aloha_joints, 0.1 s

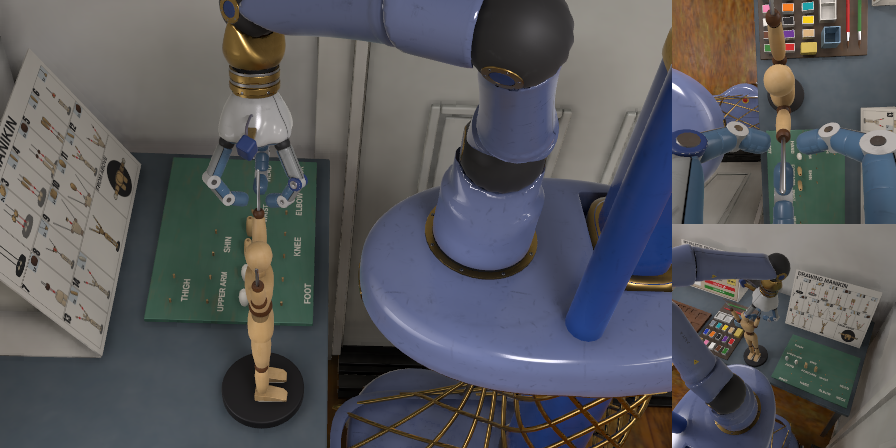R joints -80 31 -103 125 47 80 -10, 371 60 356, -2 32 -95, 84 -51 -19, 26, tips 0 -22 132, 18 11 132, -18 10 132. Torso joints 590. Base. Camera 315 808 1160, -4 -66 -75, -100 1 5
[-1.404, 0.543, -1.797, 2.178, 0.822, 1.396, -0.178, 0.18, 0.000, -0.022, 0.132, 0.018, 0.011, 0.132, -0.018, 0.010, 0.132, 0.590, 0.000, 0.000, 0.000]

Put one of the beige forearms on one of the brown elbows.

[-1.407, 0.523, -1.889, 2.086, 0.754, 1.506, -0.162, 0.21, 0.000, -0.023, 0.132, 0.019, 0.012, 0.132, -0.020, 0.011, 0.132, 0.590, 0.000, 0.000, 0.000]
